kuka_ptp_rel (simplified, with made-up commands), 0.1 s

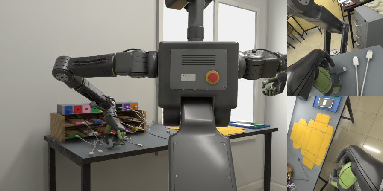R joints 117 79 -115 76 -51 77 -120, 470 -420 266, -3 91 -42, 55 -33 -77, 8, tips 17 30 107, 18 64 108, 6 44 74, -10 40 66, -21 39 59. L joints 82 83 -119 117 -71 77 82, 176 350 15, -22 17 -96, 61 79 0, 15, tips 17 -26 106, 17 -68 108, 6 -43 74, -9 -40 66, -21 -39 59. Torso joints 417. Base. Camera -1056 143 303, 100 5 -5, 5 -100 1

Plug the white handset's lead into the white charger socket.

R: GRIP(8.5)
L: PTP_REL {A1 -0.74, A2 -0.08, A3 -0.33, A4 -0.54, A5 -0.09, A6 -1.20, A7 -1.23}
